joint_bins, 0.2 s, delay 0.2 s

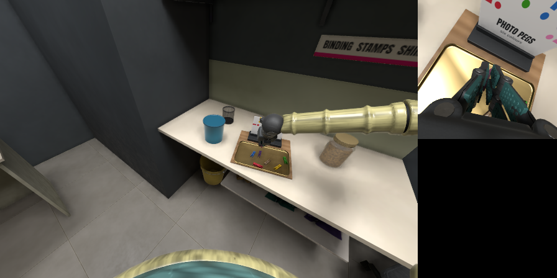R joints 119 47 51 117 63 61 84, 776 -239 92, 54 -11 -84, -11 -99 6, 7. Torso joints 636. Camera 135 6 623, 77 6 -64, 8 -100 0

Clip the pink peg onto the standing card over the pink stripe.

132 143 125 118 163 109 53 0 128
